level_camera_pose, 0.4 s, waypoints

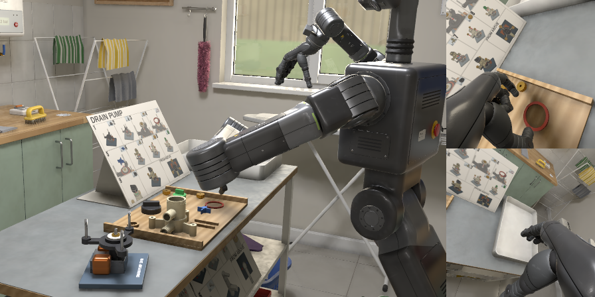R 236 170 1682, 0 100 0, -79 0 61, 96, tips 15 -12 123, 21 106 124, 4 106 125, -13 107 122, -28 104 102. L -7 480 1478, 0 100 -1, 56 0 -83, 38, tips 15 -11 115, 15 -84 115, 6 -44 74, -10 -40 66, -21 -40 59. Base. Camera 539, 1 23 97, 100 -4 0
R559542670500600500421500561096t500500500i500500500m500500500r500500500l500500500 L498620620500600499556500417038t500500500i500500500m500500500r500500500l500500500 B500500500

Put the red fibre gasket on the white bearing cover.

L499632619500600500556500417039t499501500i500500501r500500499l499500500
